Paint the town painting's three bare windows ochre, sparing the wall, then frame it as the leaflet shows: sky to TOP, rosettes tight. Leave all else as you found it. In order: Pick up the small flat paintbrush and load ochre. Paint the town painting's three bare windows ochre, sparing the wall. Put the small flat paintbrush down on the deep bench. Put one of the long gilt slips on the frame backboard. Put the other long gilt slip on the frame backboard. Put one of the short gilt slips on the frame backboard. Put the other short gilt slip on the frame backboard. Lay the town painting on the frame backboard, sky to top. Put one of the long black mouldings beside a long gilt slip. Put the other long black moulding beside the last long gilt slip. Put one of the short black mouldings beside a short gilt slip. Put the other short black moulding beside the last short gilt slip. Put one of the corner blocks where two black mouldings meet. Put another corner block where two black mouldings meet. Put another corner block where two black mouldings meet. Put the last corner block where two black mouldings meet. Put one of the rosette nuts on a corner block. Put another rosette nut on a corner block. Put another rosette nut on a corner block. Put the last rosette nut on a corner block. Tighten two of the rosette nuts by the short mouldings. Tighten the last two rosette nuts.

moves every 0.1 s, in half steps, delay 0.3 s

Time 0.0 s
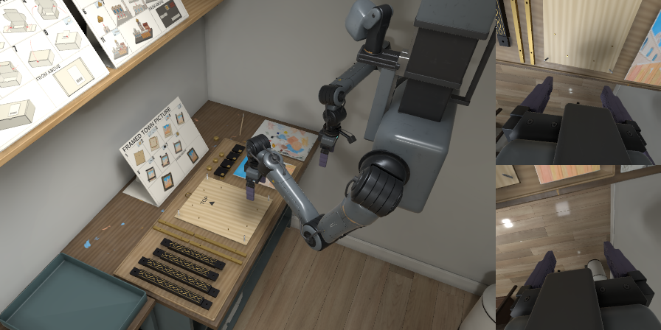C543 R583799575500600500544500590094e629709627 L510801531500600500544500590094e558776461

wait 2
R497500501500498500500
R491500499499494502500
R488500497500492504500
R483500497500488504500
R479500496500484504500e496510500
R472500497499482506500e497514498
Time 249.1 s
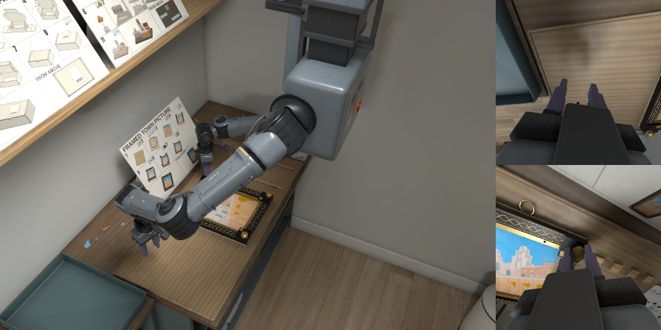C543 R458835591500600500485500599025e543756583 L414826480500600500569500573042e454721429

R500506500
R500504500
hold
hold
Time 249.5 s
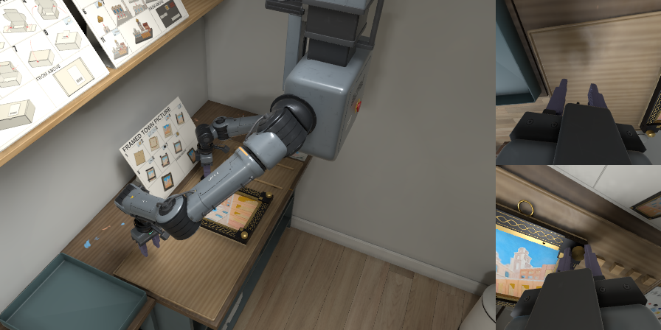C543 R458837591500600500485500599025e543755584 L414826480500600500569500573042e454721429

R500502500500500500513
hold
hold
hold
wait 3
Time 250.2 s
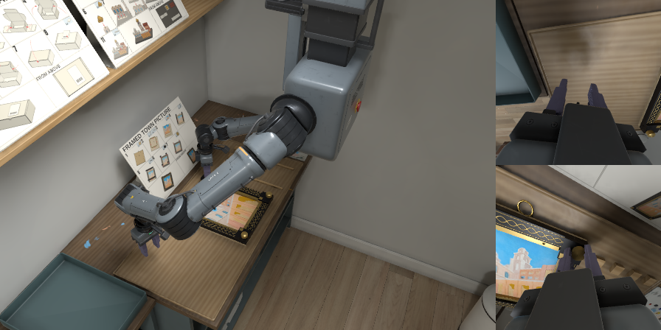C543 R458837591500600500485500599037e543755584 L414826480500600500569500573042e454721429

hold
L499500502
L495502514503498503500
L486502533506498509500
L477502556510496514500
L469502579513492517500e506524523
L461498597516486523500e510532530
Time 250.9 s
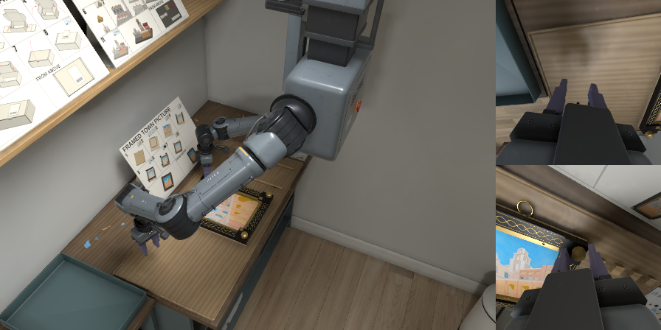C543 R458837591500600500485500599038e543755584 L414826481499600501568500573042e454721429

L457492611519480526500e512534536
L453482620524476529500e515536540
L452474624527468530500e519540542
L455464619528460528500e525544547
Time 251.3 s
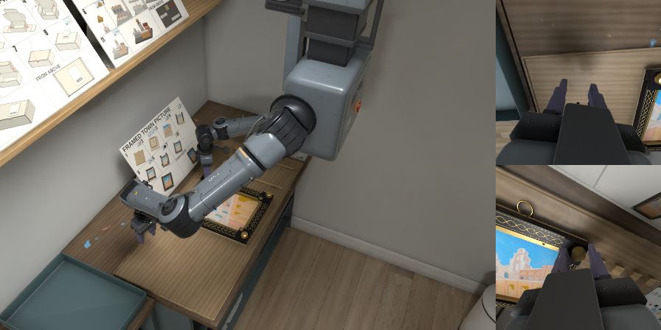C543 R458837591500600500485500599038e543755584 L406826500483598511562502579042e456728437

L458458608528452526500e532546551
L464454590528444520500e537548554
L474458567528436513500e541548555
L485462543527430507500e546544556
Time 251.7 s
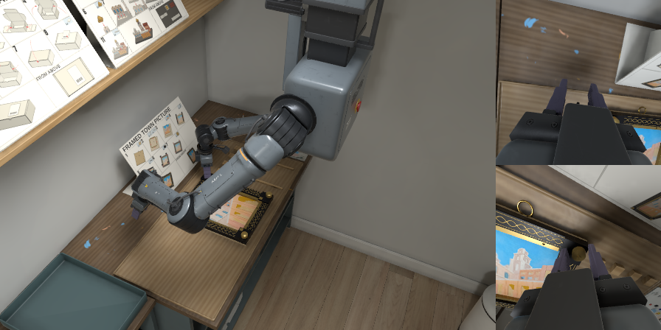C543 R458837591500600500485500599038e543755584 L396820524462590521543497590042e459734445

L496468526525428500500e548538556
L506476509521430494500e545532554
L519486493520432491500e546528550
L535496485519434485500e548524547
